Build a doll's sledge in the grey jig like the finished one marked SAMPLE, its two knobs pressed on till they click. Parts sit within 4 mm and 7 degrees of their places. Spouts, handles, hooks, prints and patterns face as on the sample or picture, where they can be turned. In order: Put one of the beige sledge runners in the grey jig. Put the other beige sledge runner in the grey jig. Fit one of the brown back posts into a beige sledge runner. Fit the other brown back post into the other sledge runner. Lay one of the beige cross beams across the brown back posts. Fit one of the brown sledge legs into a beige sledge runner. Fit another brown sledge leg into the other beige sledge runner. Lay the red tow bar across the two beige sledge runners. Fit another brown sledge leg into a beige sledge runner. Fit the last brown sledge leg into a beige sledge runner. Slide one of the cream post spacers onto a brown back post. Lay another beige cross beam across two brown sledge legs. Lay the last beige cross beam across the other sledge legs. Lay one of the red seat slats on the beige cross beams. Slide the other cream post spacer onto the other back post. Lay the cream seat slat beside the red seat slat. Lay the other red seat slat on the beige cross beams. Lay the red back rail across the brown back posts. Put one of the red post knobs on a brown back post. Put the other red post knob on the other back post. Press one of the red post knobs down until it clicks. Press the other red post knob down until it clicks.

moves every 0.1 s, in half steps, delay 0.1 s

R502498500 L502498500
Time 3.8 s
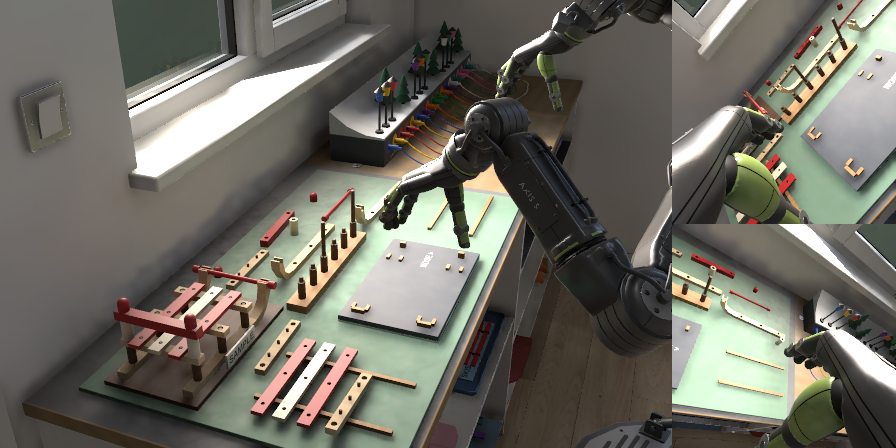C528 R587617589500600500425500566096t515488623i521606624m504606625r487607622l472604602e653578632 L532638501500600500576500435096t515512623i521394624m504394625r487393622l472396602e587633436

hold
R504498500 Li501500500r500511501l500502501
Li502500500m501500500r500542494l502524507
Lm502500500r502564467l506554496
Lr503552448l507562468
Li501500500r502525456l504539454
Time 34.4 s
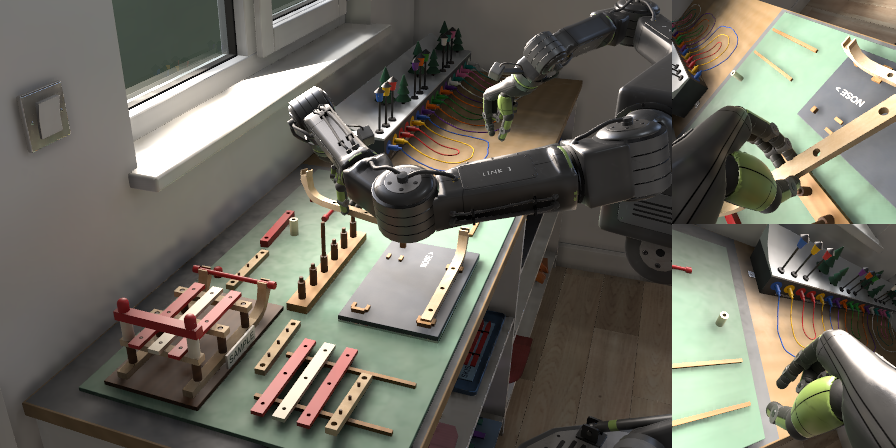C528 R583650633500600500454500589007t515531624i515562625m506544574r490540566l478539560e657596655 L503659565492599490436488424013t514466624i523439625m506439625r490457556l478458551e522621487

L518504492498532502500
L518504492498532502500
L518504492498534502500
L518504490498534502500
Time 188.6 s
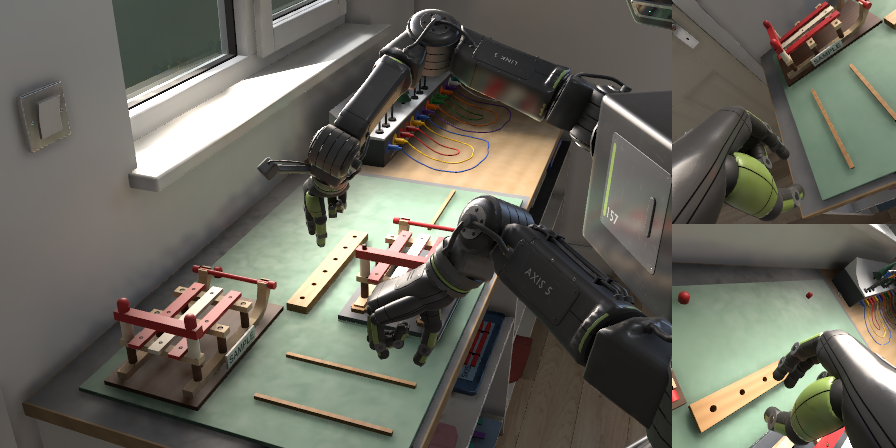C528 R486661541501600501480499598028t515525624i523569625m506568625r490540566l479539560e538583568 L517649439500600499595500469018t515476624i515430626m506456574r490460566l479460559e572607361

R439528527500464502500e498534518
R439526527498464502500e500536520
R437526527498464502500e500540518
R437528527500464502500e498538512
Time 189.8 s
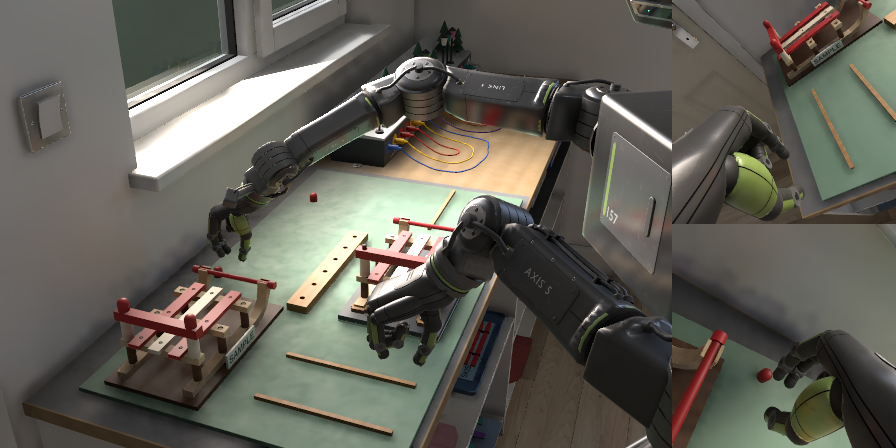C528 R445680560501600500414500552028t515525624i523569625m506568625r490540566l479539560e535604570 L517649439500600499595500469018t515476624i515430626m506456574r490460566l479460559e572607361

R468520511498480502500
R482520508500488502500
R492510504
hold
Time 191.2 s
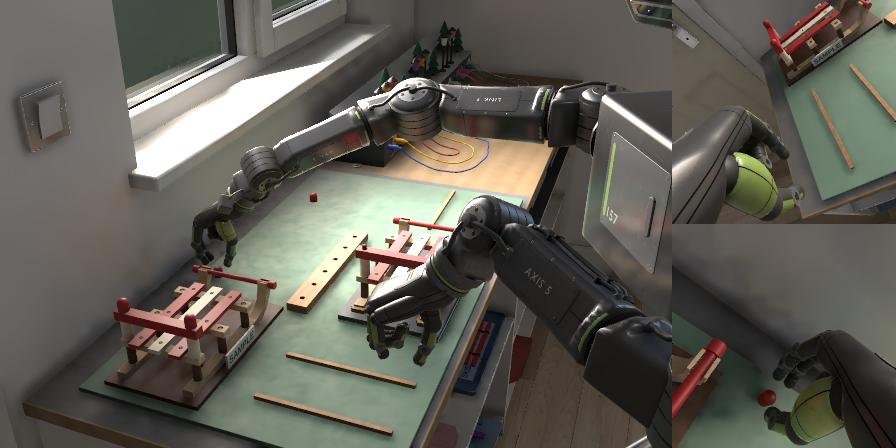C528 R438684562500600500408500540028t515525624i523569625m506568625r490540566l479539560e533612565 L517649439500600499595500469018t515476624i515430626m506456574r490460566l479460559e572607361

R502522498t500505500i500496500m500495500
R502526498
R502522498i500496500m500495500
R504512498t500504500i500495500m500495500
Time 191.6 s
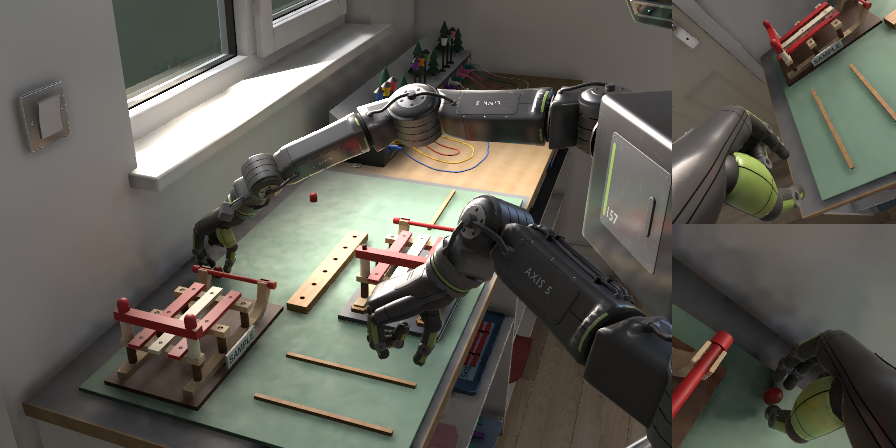C528 R438688562500600500408500539022t515528624i523566625m506565625r490540566l479539560e532615564 L517649439500600499595500469018t515476624i515430626m506456574r490460566l479460559e572607361

Rt500503500m500495500
R502498500t501503500i500495500m500495500
Rt500504500i500495500m500495500
Rt501500500i500495500m500495500
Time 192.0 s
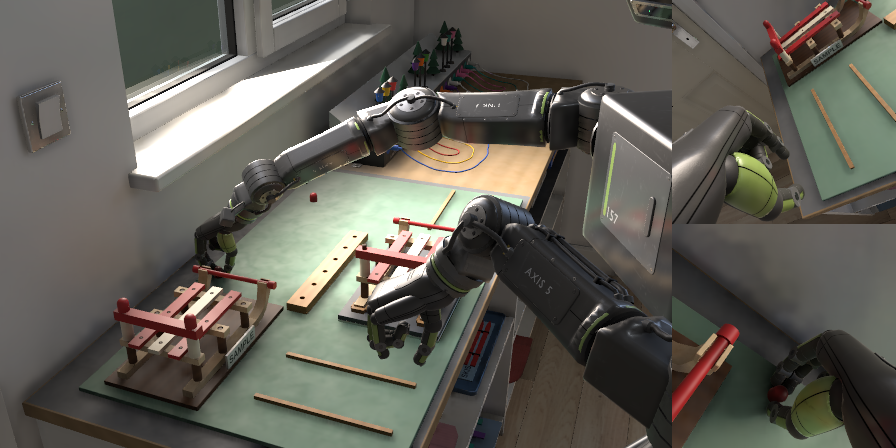C528 R438690562500600500408500539014t515531624i524561625m506559626r490540566l479539560e532616564 L517649439500600499595500469018t515476624i515430626m506456574r490460566l479460559e572607361

Rt501502499i500499499m500499499
Rt501507498i500498499m500498498r500500499l500500499
R506498500t501512497i499497499m500497498r500500497l500500497
R512484496500496500500t501514496i499496499m500495498
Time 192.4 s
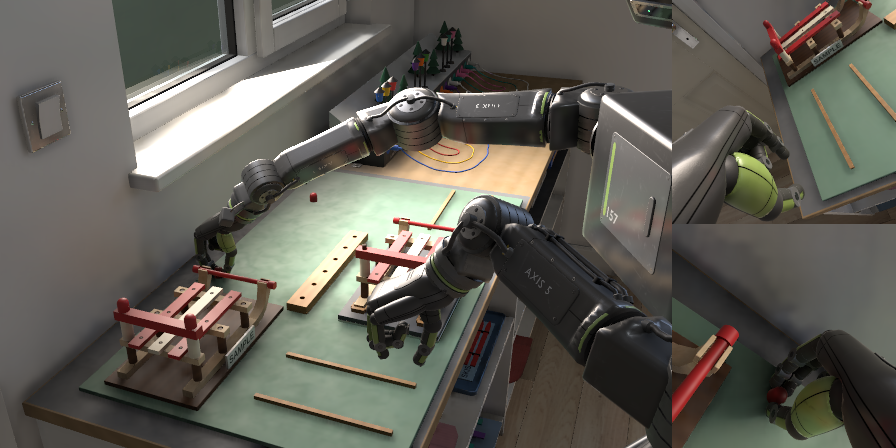C528 R438690562500600500408500539012t515531624i524559625m506557625r490540566l479539560e532616563 L517649439500600499595500469018t515476624i515430626m506456574r490460566l479460559e572607361

R524468490500492500500t501512497i499495498r500500497l501500497
R548456481500486502500i499493498m500494498r500500497l501501497
R571454473500478502500
R585452466498474500500r500500497l500500498
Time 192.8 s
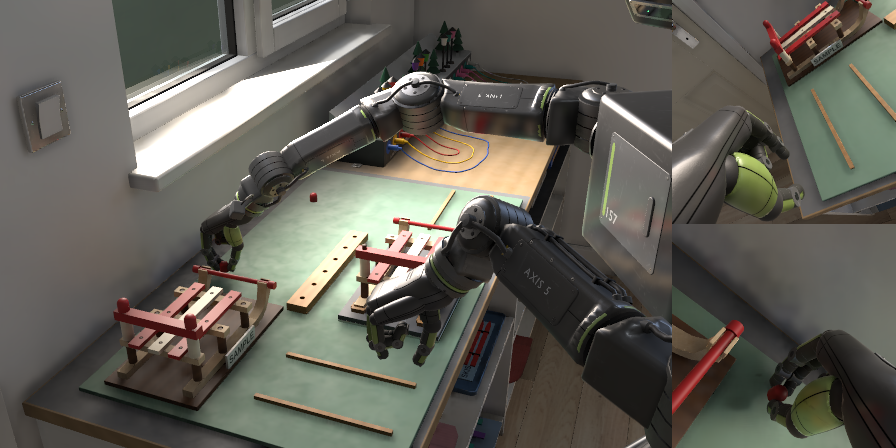C528 R443685559500600500406500533010t515533624i524559625m506557625r490540562l479539556e536609572 L517649439500600499595499468018t515476624i515430626m506456574r490460566l479460559e572607361

R591452462498472498500r500500497l500500498
R593450462500470498500
R593450462500470498500r500501497l500501498e553466553
R593450462500470500500
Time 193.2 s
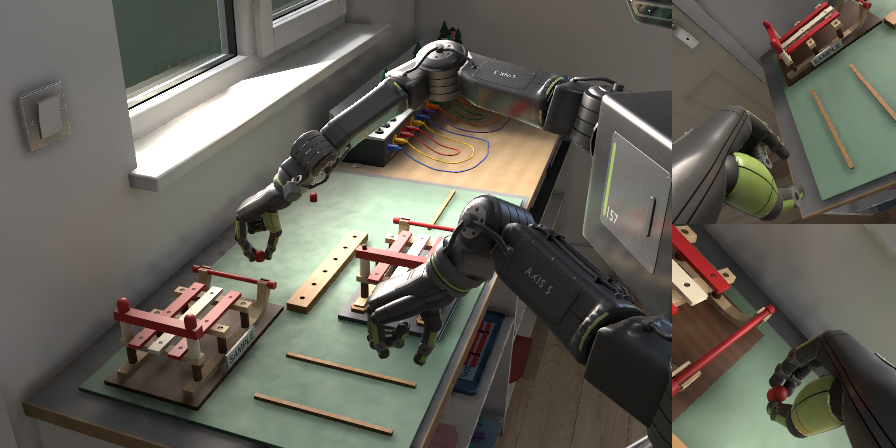C528 R463675551500600500401500513010t515533624i524559626m506557626r490540559l479540553e548600588 L517649439500600499595500469018t515476624i515430626m506456574r490460566l479460559e572607361

R595450462500470498500
R593452462500472498500r499501499l500501499
R593452462500472498500
R593450462500470498500
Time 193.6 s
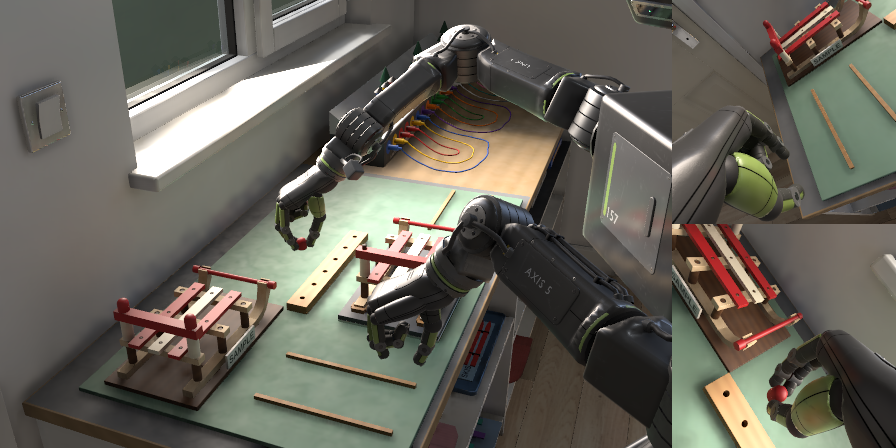C528 R483664542499600499400499491010t515533624i524559626m506557626r490541557l478541552e559596598 L517649439500600499595500469018t515476624i515430626m506456574r490460566l479460559e572607361

R591452462500470498500r500502499
R583458466500472498500
R571470471500476498500
R546496481500486498500e514496506
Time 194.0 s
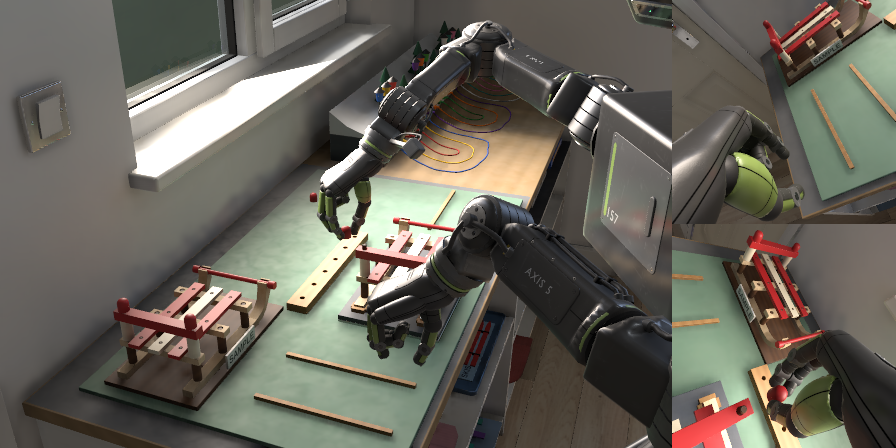C528 R502654534500600499405500470010t515533624i524559626m506557626r490543556l478542551e569596604 L517649439500600499595500469018t515476624i515430626m506456574r490460566l479460559e572607361

R522516490500494498500e502496500
R508514494e496504498
R504506498500498500500e498502498
R502498500
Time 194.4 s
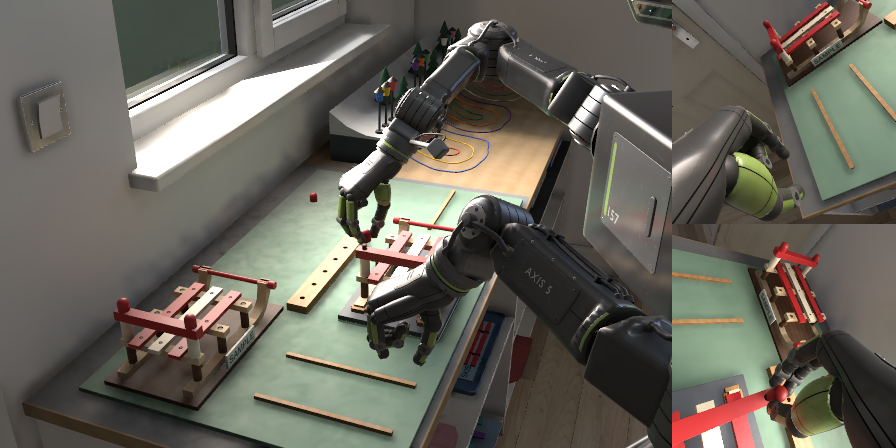C528 R508656531501600499407501463010t515533624i524559626m506557626r490543556l478542551e571596605 L517649439500600499595500469018t515476624i515430626m506456574r490460566l479460559e572607361

hold
hold
R500500500
R500500500498500502500
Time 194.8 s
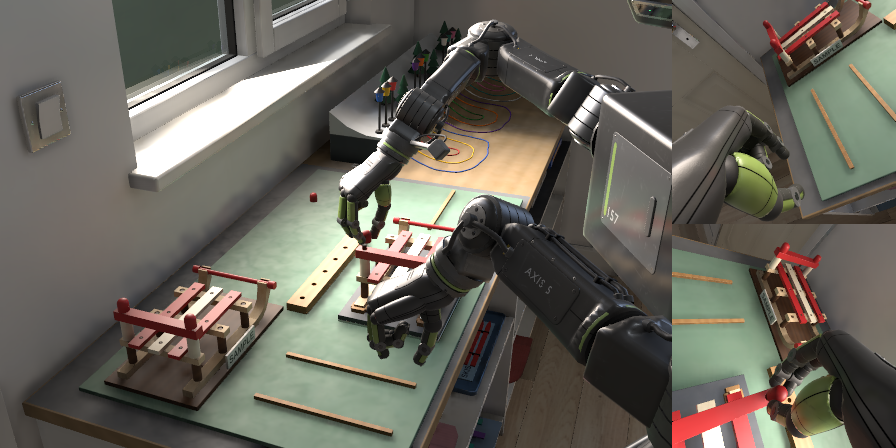C528 R508656531501600499407500463010t515533624i524559626m506557626r490543556l478542551e571596605 L517649439500600499595500468018t515476624i515430626m506456574r490460566l479460559e572607361

R500500500498500504500
R502500500498500504500
R502502500498500504500
R500502500498500504500
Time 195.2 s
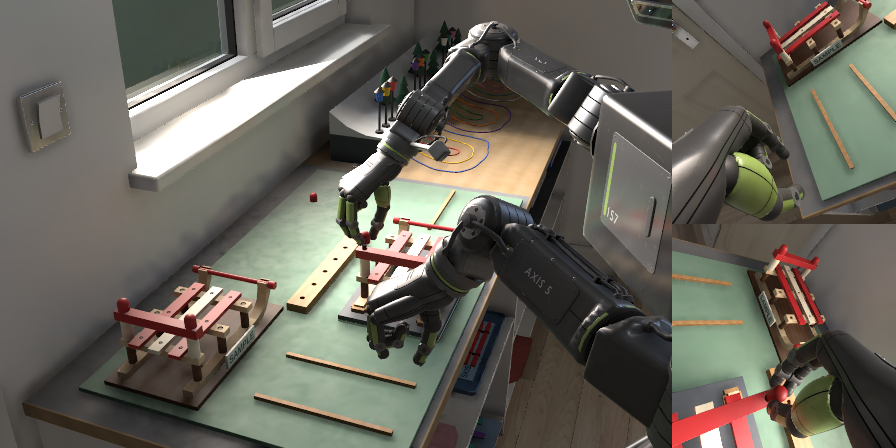C528 R508656531499600498407498463010t515533624i524559626m506557626r490543556l478542551e572597605 L517649439500600499595500469018t515476624i515430626m506456574r490460566l479460559e572607361

R502504498
R502506500
R502508500
R502508500
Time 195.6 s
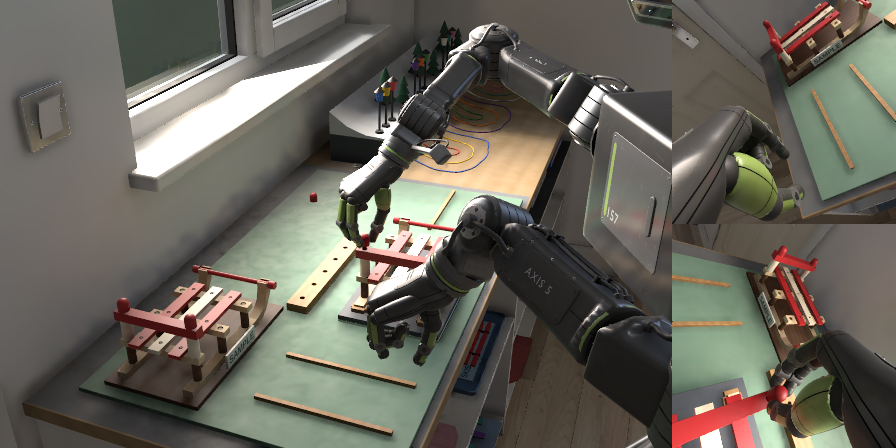C528 R508658531497600497407496463010t515533624i524559626m506557626r490543556l478542551e572598606 L517649439500600499595500469018t515476624i515430626m506456574r490460566l479460559e572607361

R502504498
hold
hold
hold
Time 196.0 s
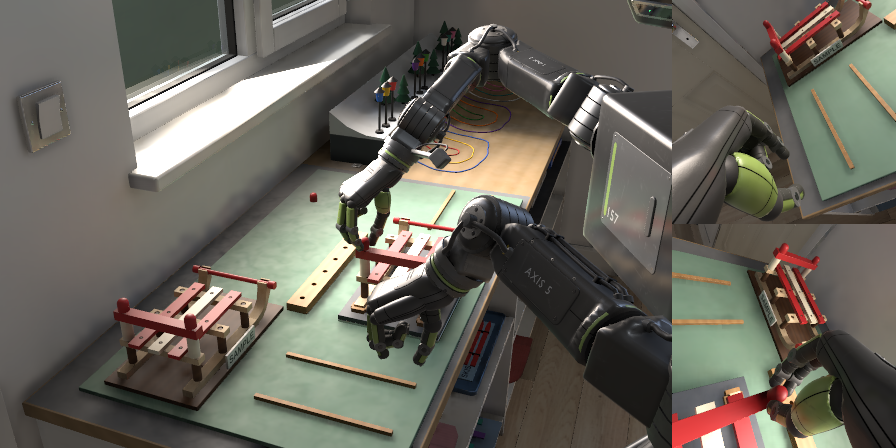C528 R508659531497600497407496463010t515533624i524559626m506557626r490543556l478542551e572598605 L517649439500600499595500469018t515476624i515430626m506456574r490460566l479460559e572607361

Rt501506499i499497499m500497499
Rt500499500i500499500m500499500
Rt500498500i500502500m500502500
Rt500496500i500504500m500504500
Rt500493500i500509500m500510500r500499502l500499501
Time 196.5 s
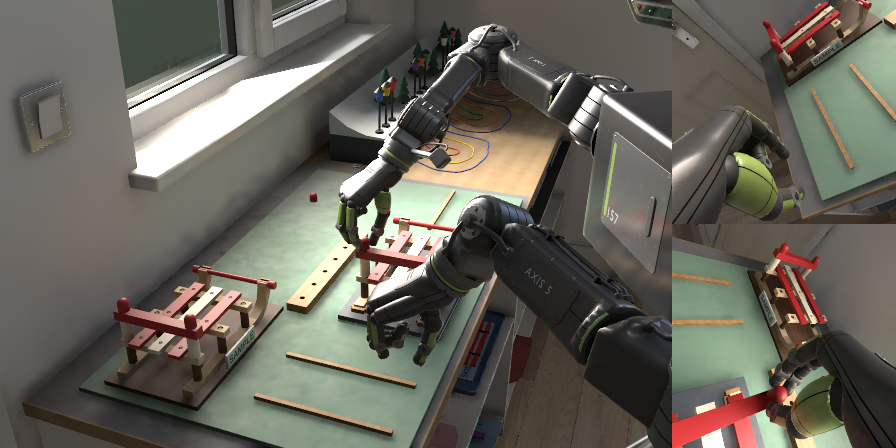C528 R508659531497600497407496463013t515531625i524560626m506558626r490543556l478542551e572598605 L517649439500600499595500469018t515476624i515430626m506456574r490460566l479460559e572607361

Rt500494500i500507500m500509500r500496503l500499503
Rt500498500m500506500r500499505l500499503
Ri500501500m500501500r500499503l501499506
Rt500502500r500501505
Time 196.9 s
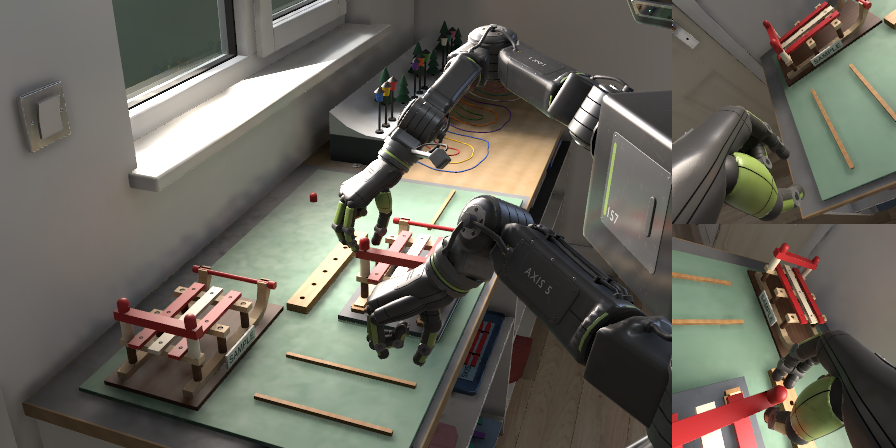C528 R508659531497600497407496463027t515525625i524567626m506567626r490541560l478540554e572598605 L517649439500600499595500469018t515476624i515430626m506456574r490460566l479460559e572607361

Rr500499505l501499504
R502486500r500499505l500499502
R502468500i499499500r500500502
R498468520500506500500t500498500i499501500m500502500r500500501l500500501
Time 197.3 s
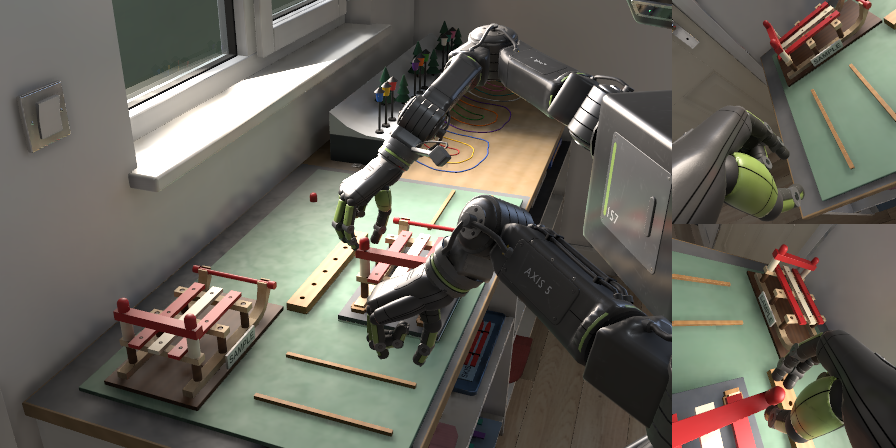C528 R508657531497600497407496463025t515527625i524567626m506567626r490540565l479539559e572598605 L517649439500600499595500469018t515476624i515430626m506456574r490460566l479460559e572607361

R489488556500516500500
R482508584500522500500
R478520598502526500500
R476524604502528498500
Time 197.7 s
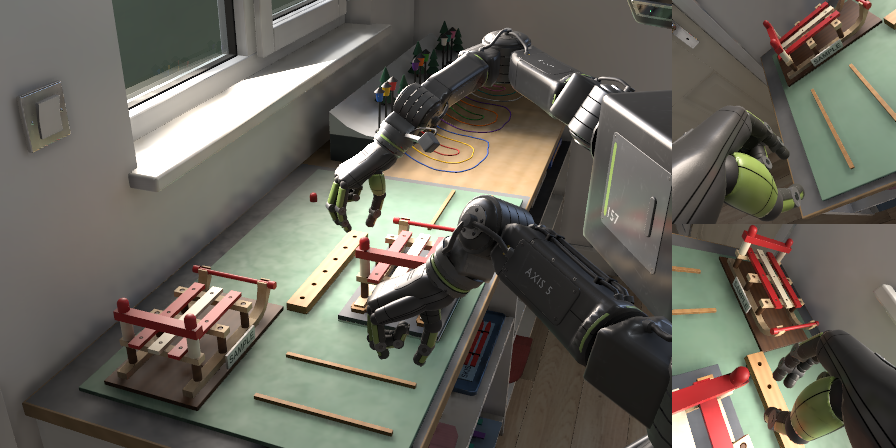C528 R505656544497600497403496475028t515525625i523568626m506569626r490540566l478539560e579601609 L517649439500600499595500469018t515476624i515430626m506456574r490460566l479460559e572607361

R478526602500528498500
R478524602500526500500
R478524602502526500500
R476524600502528500500
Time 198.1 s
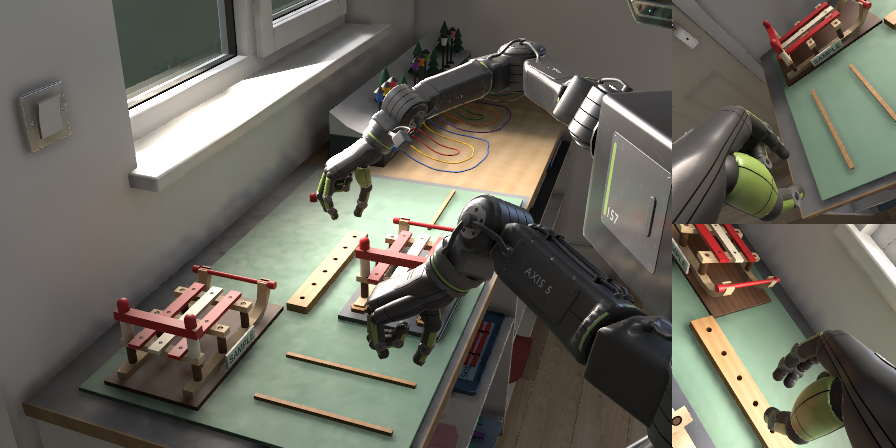C528 R500662568497600498400497495029t515525625i523568626m506569626r490540566l478539560e588607612 L517649439500600499595500469018t515476624i515430626m506456574r490460566l479460559e572607361

R476524600502528500500
R476524602502528500500
R478524602500528498500
R476524600500528498500
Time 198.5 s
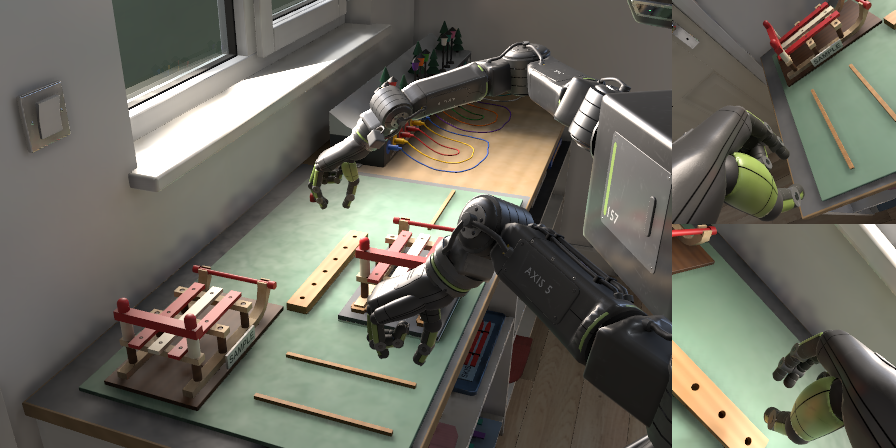C528 R495669591498600499401498517029t515525625i523568626m506569626r490540566l478539560e591609612 L517649439500600499595500469018t515476624i515430626m506456574r490460566l479460559e572607361

R476524600502528500500
R476524600502528500500
R476524600500526500500
R478524600500526500500
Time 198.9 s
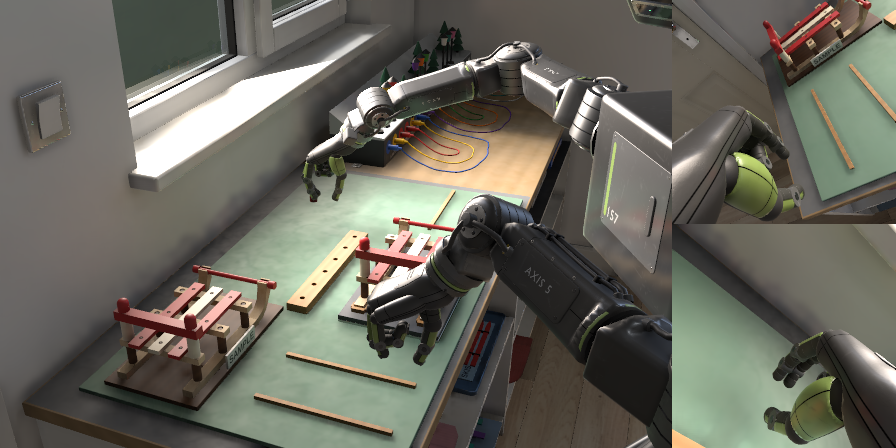C528 R490675614499600499407500538029t515525625i523568626m506569626r490540566l478539560e587608612 L517649439500600499595500469018t515476624i515430626m506456574r490460566l479460559e572607361

R478524600502528500500
R478522594502526500500
R480520582500524500500
R485518564500518500500
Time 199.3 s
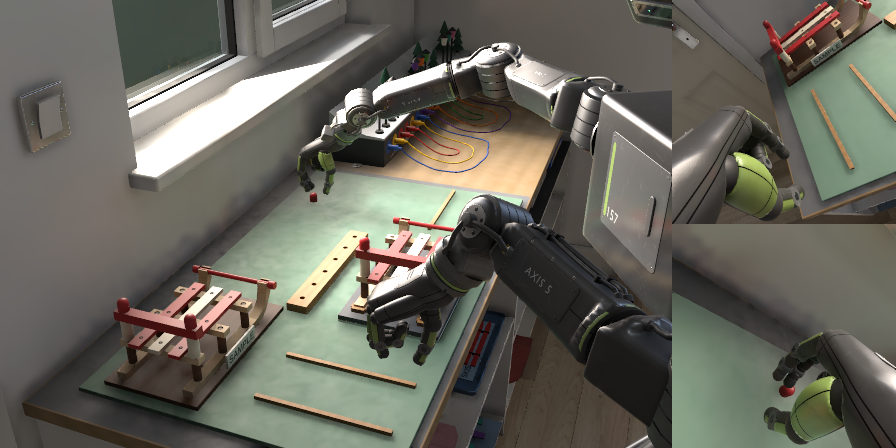C528 R485681636500600499417500555029t515525625i523568626m506569626r490540566l478539560e578608609 L517649439500600499595500469018t515476624i515430626m506456574r490460566l479460559e572607361

R489518544502512500500
R496512524502508500500
R498504506
hold
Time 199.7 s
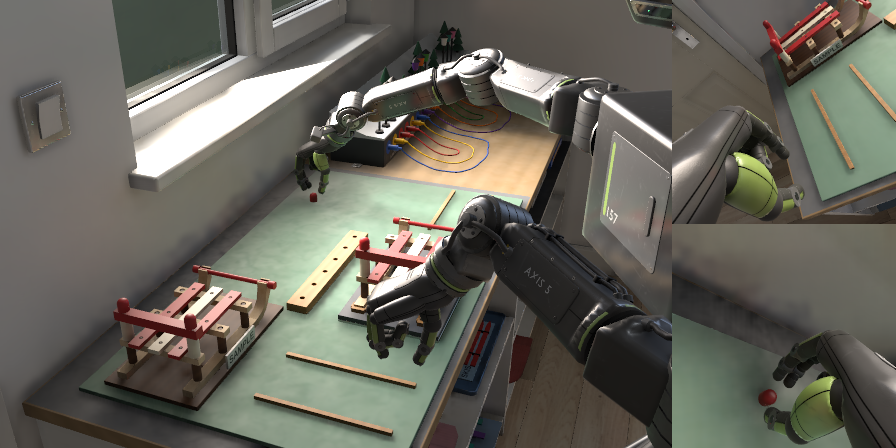C528 R483684645500600500422500562029t515525625i523568626m506569626r490540566l478539560e570610605 L517649439500600499595500469018t515476624i515430626m506456574r490460566l479460559e572607361

R502496498
hold
R504502498
R504514498e494498496
R502522498t500506500i500494500m500494500
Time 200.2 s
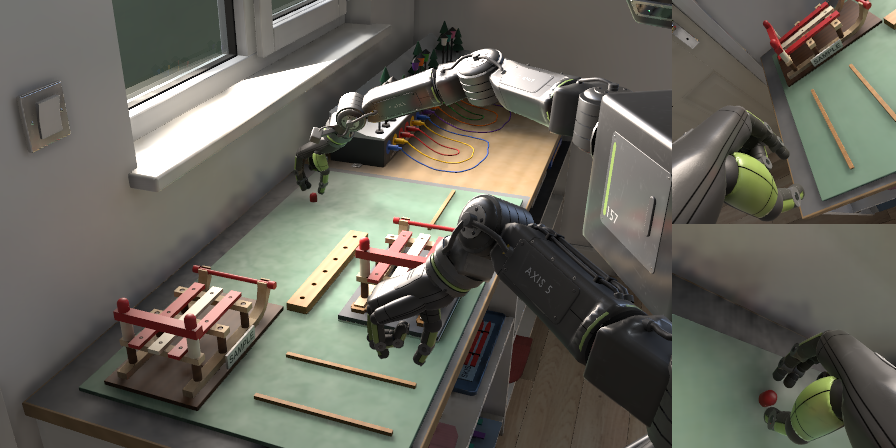C528 R483685645500600500422500562029t515525625i523568626m506569626r490540566l478539560e569610605 L517649439500600499595500469018t515476624i515430626m506456574r490460566l479460559e572607361

R500522498
R502518498t500506500i500493500m500494500
Rt500505499i500493499m500494499
Rt500506500i500493500m500494500
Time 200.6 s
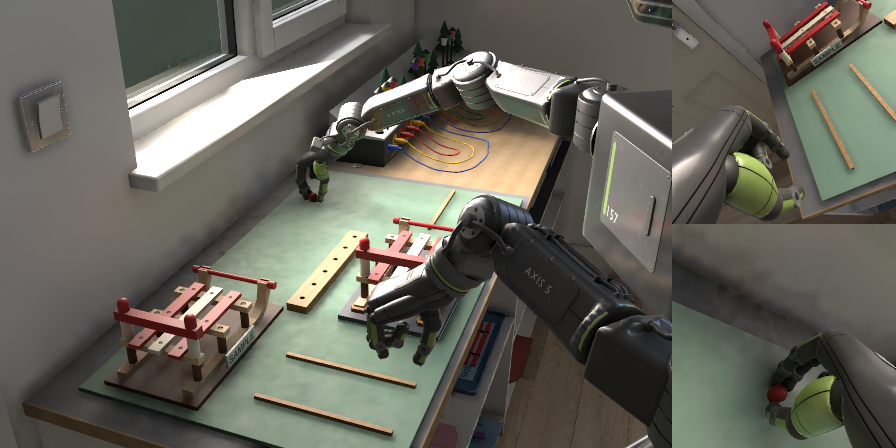C528 R483690645500600500422500562018t515530625i523563626m506563626r490540566l478539560e567611604 L517649439500600499595500469018t515476624i515430626m506456574r490460566l479460559e572607361

Ri500494500m500494500
Rt501500500i500500499m500495500
Rt501505498i500497498m500498498
R504492492t501510497i499495498m500497498r500500498l501500498
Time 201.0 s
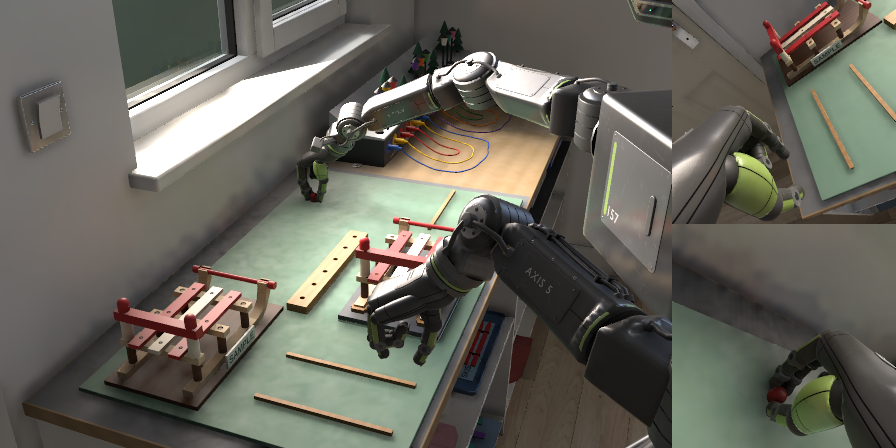C528 R483690645500600500422500562012t515531625i524558626m507558626r490540566l478539560e567611604 L517649439500600499595500469018t515476624i515430626m506456574r490460566l479460559e572607361

R508480482500502500500t501515495i499493498m499496497r500500497
R515468464500508500500t501513496l501500497e534488517
R525466437500512500500m499494498r500500497
R532466419502514500500i498492498m500495498r500500497l501500497
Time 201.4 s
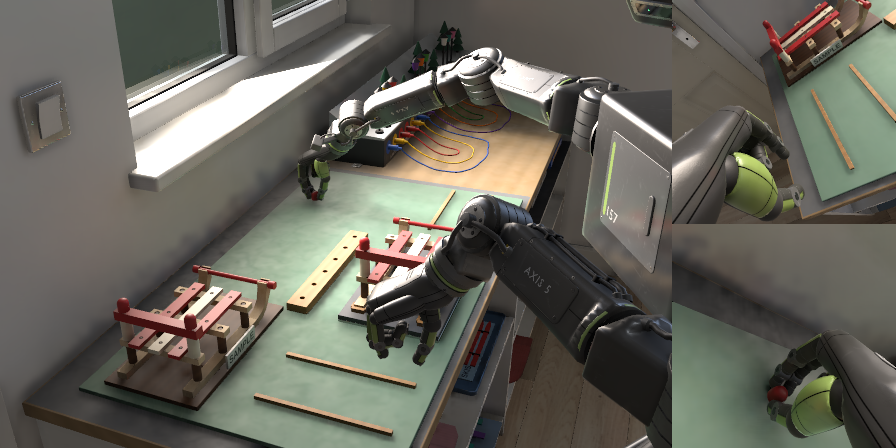C528 R484687640500600500423501564009t515533624i524558626m506557625r490540563l479539557e571609606 L517649439500600499595499468018t515476624i515430626m506456574r490460566l479460559e572607361

R534466409500518500500
R534466405500520500500r500500497l500500498
R534466403500518500500l500500498
R536468401500518500500
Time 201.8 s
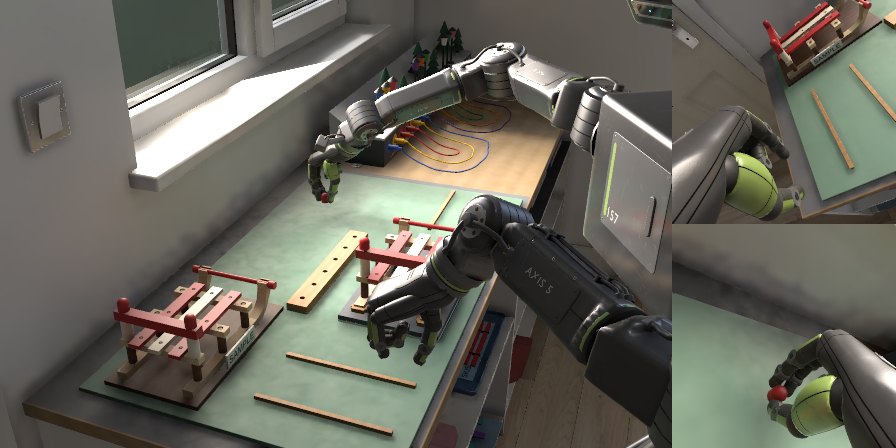C528 R491680621500600500432500574009t515533624i524558626m506557625r490540560l479539555e580608610 L517649439500600499595500469018t515476624i515430626m506456574r490460566l479460559e572607361

R538470403498518498500r500501498l500501498
R538470403498518498500
R540470401500518498500
R542470403500518498500r499501499l500501499e468482485
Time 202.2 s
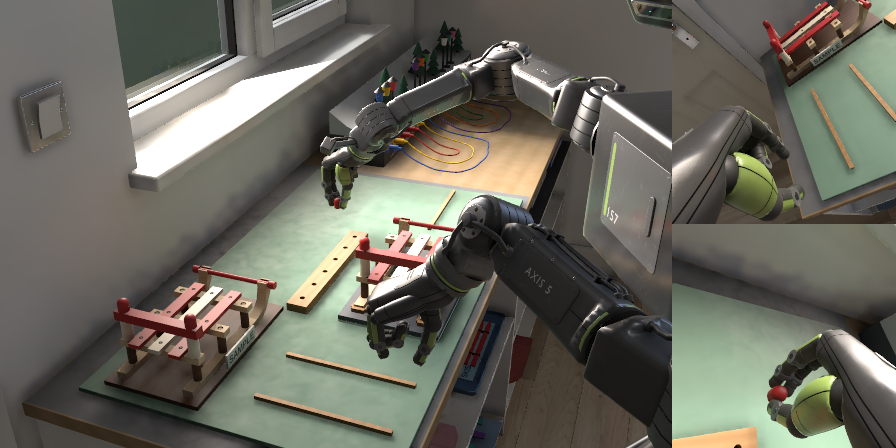C528 R498673600499600500443499582009t515533624i524558626m506557625r491541558l479540552e581607610 L517649439500600499595499469018t515476624i515430626m506456574r490460566l479460559e572607361

R542470403498518498500
R544472403498516498500
R548474403498516496500i498492497m500496498r500501499l500501499
R548474403498516496500e441472465
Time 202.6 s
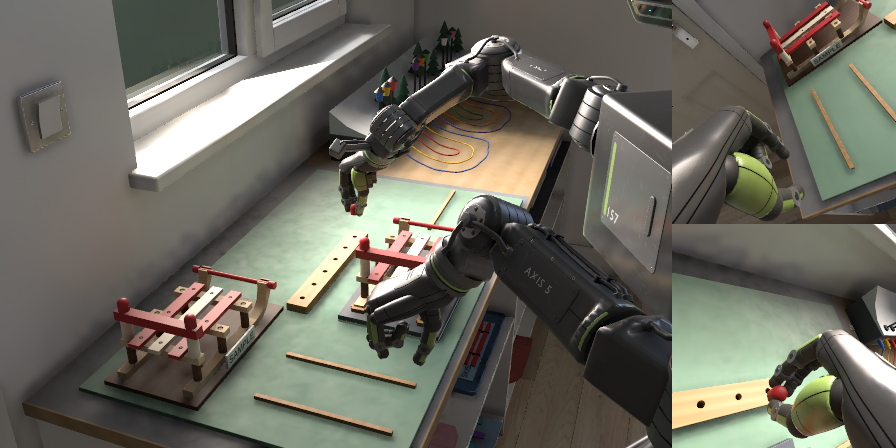C528 R506667578498600500454499589009t515533624i524558626m506557625r490541557l478541552e573604607 L517649439500600499595500469018t515476624i515430626m506456574r490460566l479460559e572607361

R548474403500516496500
R550474405500516498500
R552474405498516498500e433464443
R552474405498516496500e431444429
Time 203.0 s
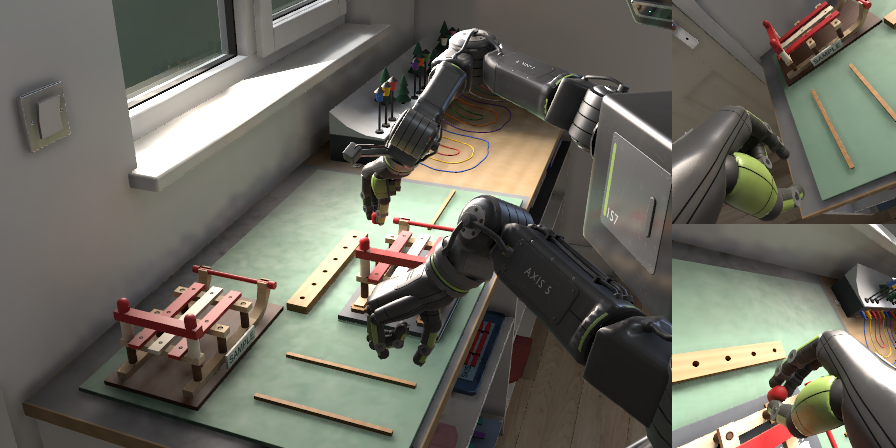C528 R516661558498600500466499594009t515533624i524558626m506557625r490542556l478542551e560598599 L517649439500600499595499469018t515476624i515430626m506456574r490460566l479460559e572607361

R552474405500516496500e434428413
R552476405500516496500e442420401
R552474405498516496500e456416391
R550476411498516496500e466432397
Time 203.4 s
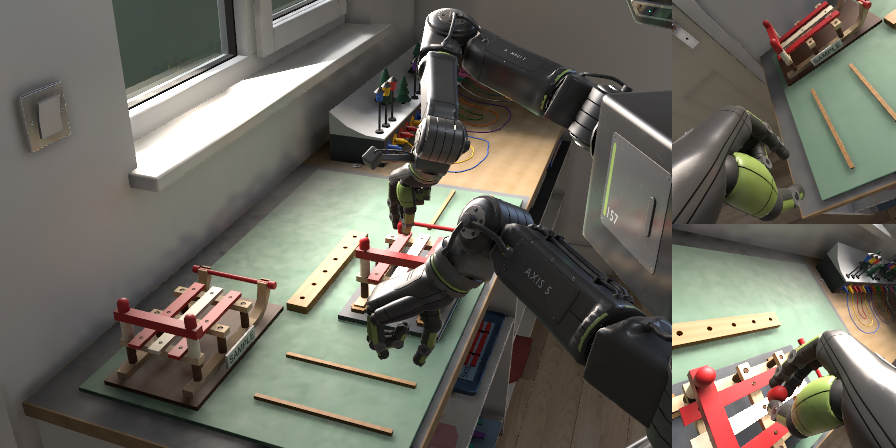C528 R526656537499600500477499597009t515533624i524558626m506557625r490542556l478542551e546584581 L517649439500600499595499469018t515476624i515430626m506456574r490460566l479460559e572607361

R544484423498514496500e476452405
R533500443498510498500e484468424
R519518468500506498500e485492452
R508522488
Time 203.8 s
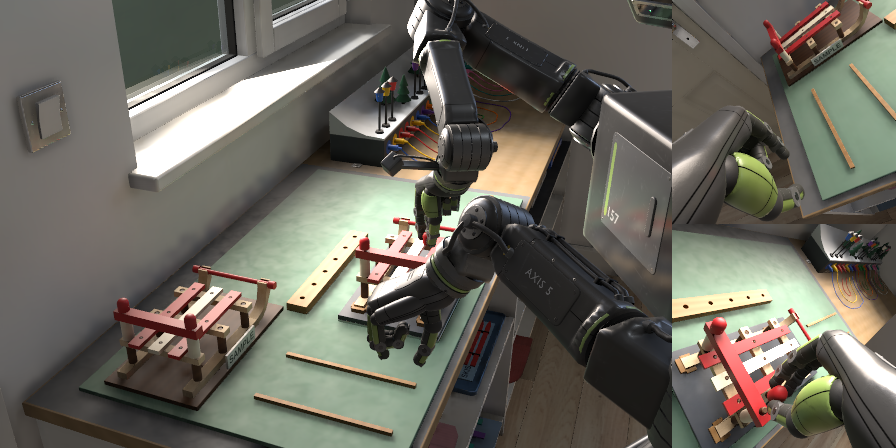C528 R535652520499600500487500599009t515533624i524558626m506557625r490542556l478542551e540572561 L517649439500600499595500469018t515476624i515430626m506456574r490460566l479460559e572606361

R504512498
hold
hold
hold
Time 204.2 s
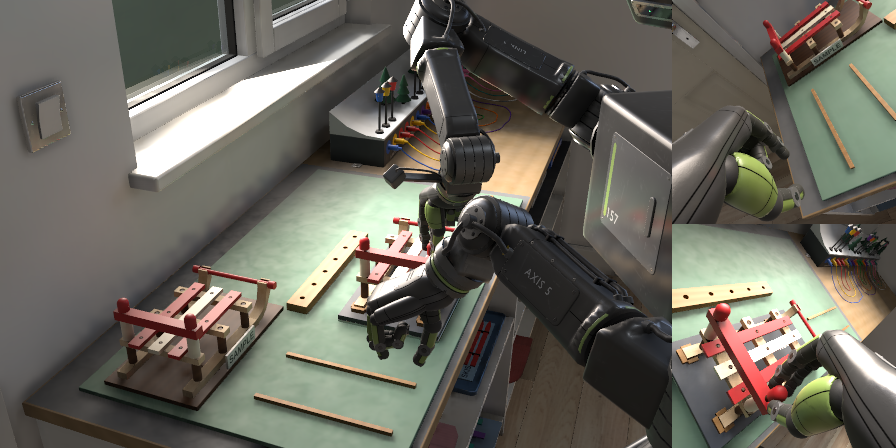C528 R535656519500600500488500599009t515533624i524558626m506557625r490542556l478542551e539573558 L517649439500600499595500469018t515476624i515430626m506456574r490460566l479460559e572607361

hold
R502500500502500502500
hold
R502500500502500502500
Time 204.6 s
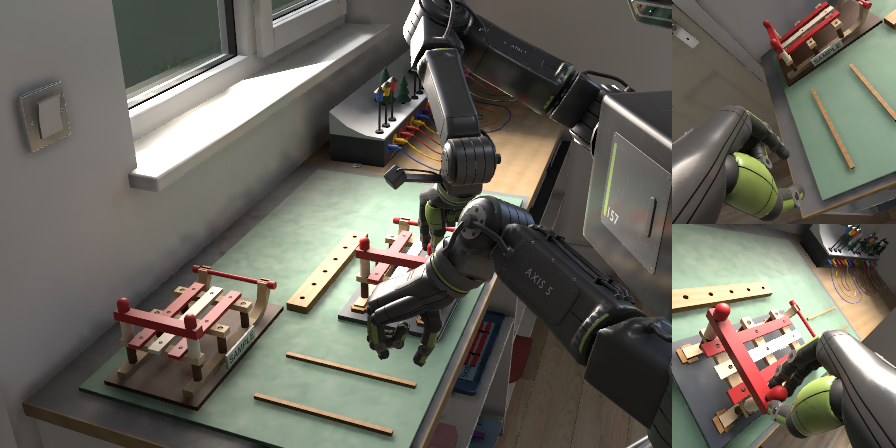C528 R536656519499600501488499599009t515533624i524558626m506557625r490542556l478542551e539573557 L517649439500600499595500469018t515476624i515430626m506456574r490460566l479460559e572607361

R502502500504500502500
R502502500504500504500i498491497m500497499r500501500
R502500500
R502500500502500502500
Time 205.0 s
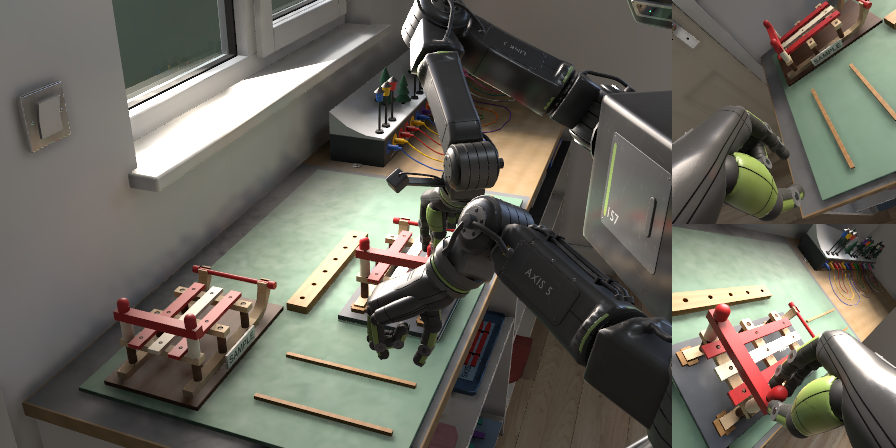C528 R535656519497600504488496599009t514533624i523558626m506557625r490542556l478542551e538573555 L517649439500600499595500469018t515476624i515430626m506456574r490460566l479460559e572607361

R502502502504500502500
R502502502
R502502500
R502504500
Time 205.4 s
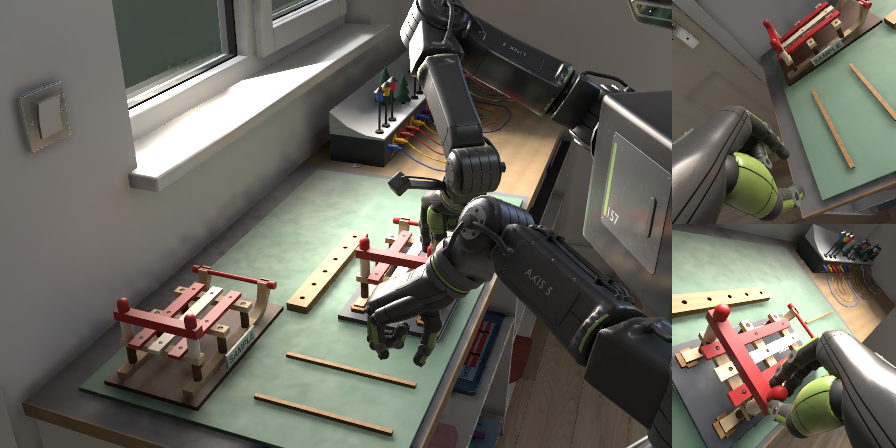C528 R536657519496600505489494599009t514533624i523558626m506557625r490543556l478542551e537573554 L517649439500600499595500469018t515476624i515430626m506456574r490460566l479460559e572607361

R502508502
R502510502
R502506500
hold
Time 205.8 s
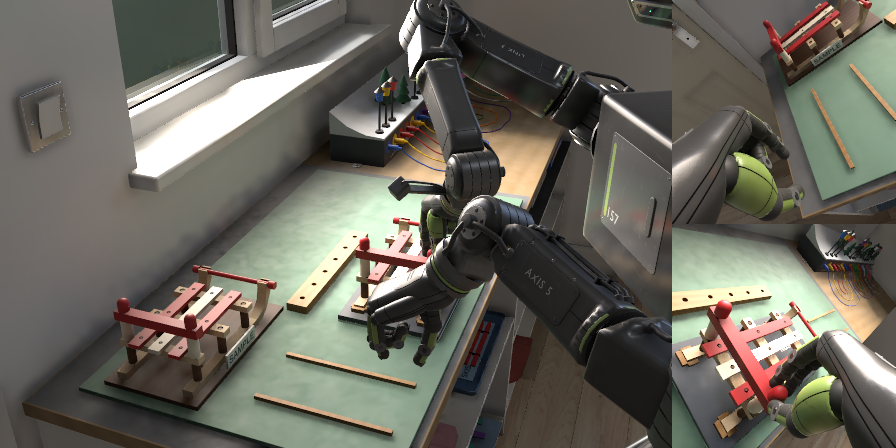C528 R536659519496600505489494599009t514533624i523558626m506557625r490543556l478542551e537574553 L517649439500600499595500469018t515476624i515430626m506456574r490460566l479460559e572607361

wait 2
Rt501505499i499495498m500498499
Rt500501500i500499500m500499500
Rt500498500i500502500m500502500
Rt500496500i500504500m500505500
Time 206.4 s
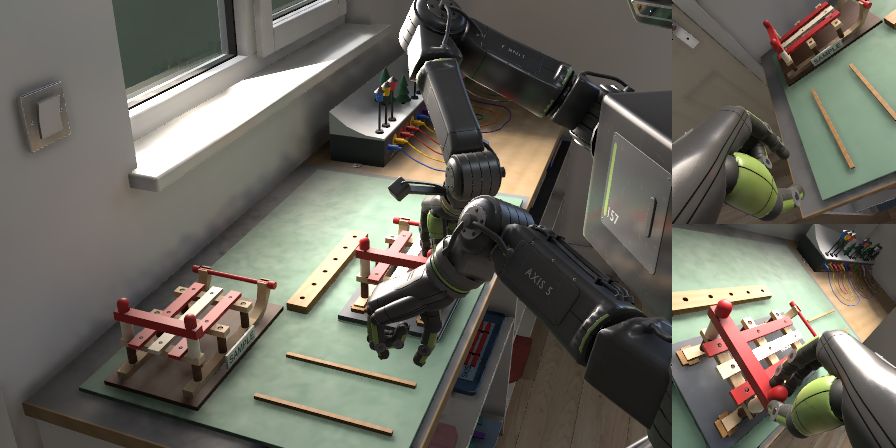C528 R536659519496600505488494599010t514532624i524558626m506557625r490543556l478542551e536574553 L517649439500600499595500469018t515476624i515430626m506456574r490460566l479460559e572607361

Rt500493500i500510499m500510500r500499502l500499501
Rt501493500i500509499m500510500r500498504l501497503
Rt501498500i500505500m500505500r500499503l500499504
Rr500499506l500499503
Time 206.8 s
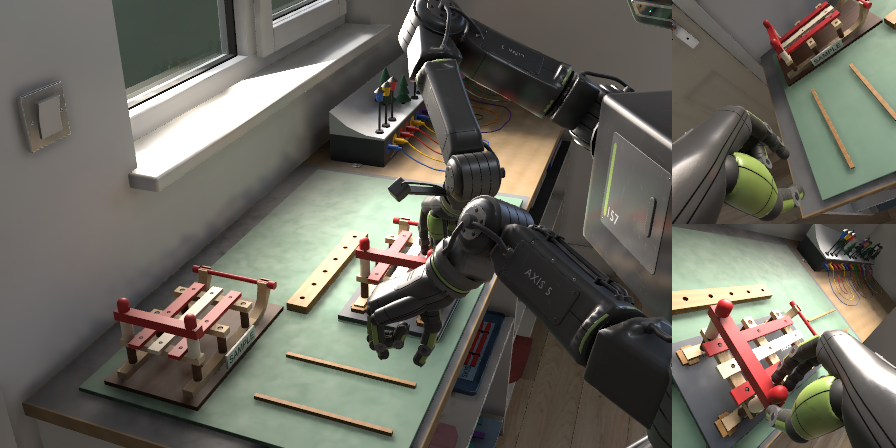C528 R536659519496600505489494599025t514526624i524567625m506566625r490542558l478541552e536574553 L517649439500600499595500469018t515476624i515430626m506456574r490460566l479460559e572607361

Ri500499500l500499506
Rr500499505
R502488502r500500502 L504496510500502502500
R502470502r500500502 L506494524502506504500
